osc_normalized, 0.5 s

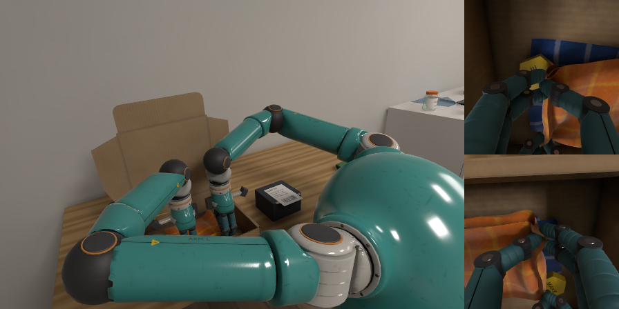R 421 86 845, 0 0 -100, -90 43 0, 0, tips 0 -8 144, 12 5 147, -12 5 147. L 465 194 846, 0 0 -100, 90 -44 0, 0, tips 0 6 142, 12 -2 146, -12 2 142. Base. Camera -5 559 1362, 57 -72 -39, -80 -59 -9

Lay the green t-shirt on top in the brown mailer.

[-0.036, 0.014, -0.001, 0.000, 0.000, 0.000, 0.39, 0.000, -0.168, 0.037, 0.000, 0.163, 0.024, 0.000, 0.159, 0.026, -0.024, 0.012, 0.001, 0.000, 0.000, 0.000, 0.39, 0.000, 0.152, 0.039, 0.000, -0.166, 0.025, 0.000, -0.154, 0.018, 0.000, 0.000, 0.000]
